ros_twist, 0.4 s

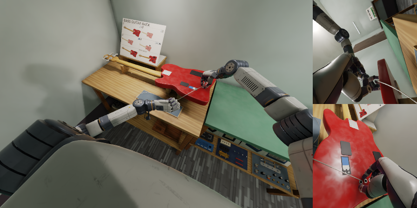R 723 -25 957, 0 0 -100, 65 76 0, 7, tips 15 31 125, 15 62 126, 6 45 72, -10 40 64, -21 39 59. L 522 94 950, 91 -41 -8, 38 89 -26, 5, tips 17 -32 106, 18 -61 108, 7 -44 74, -10 -40 66, -22 -39 59. Base. Head 26 53. Camera 117 32 1440, 54 26 -80, 44 -90 0

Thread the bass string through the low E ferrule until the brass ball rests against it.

right_twist: {linear: {x: 0.000, y: 0.000, z: 0.030}, angular: {x: 0.00, y: 0.00, z: 0.00}}
right_gripper: {position: 0.007}
right_thumb: {thumb_x: 0.000, thumb_y: 0.002, thumb_z: 0.000}
right_index: {index_x: 0.000, index_y: 0.000, index_z: 0.000}
right_middle: {middle_x: 0.000, middle_y: -0.002, middle_z: 0.005}
right_ring: {ring_x: 0.000, ring_y: 0.000, ring_z: 0.004}
right_little: {little_x: 0.000, little_y: 0.000, little_z: 0.000}
left_twist: {linear: {x: 0.000, y: 0.000, z: 0.000}, angular: {x: 0.00, y: 0.00, z: 0.00}}
left_gripper: {position: 0.005}
left_thumb: {thumb_x: 0.000, thumb_y: 0.000, thumb_z: 0.000}
left_index: {index_x: 0.000, index_y: 0.000, index_z: 0.000}
left_middle: {middle_x: 0.000, middle_y: 0.000, middle_z: 0.000}
left_ring: {ring_x: 0.000, ring_y: 0.000, ring_z: 0.000}
left_little: {little_x: 0.000, little_y: 0.000, little_z: 0.000}
cmd_vel: {linear: {x: 0.000, y: 0.000}, angular: {z: 0.000}}
head: {pan: 0.00, tilt: 0.00}
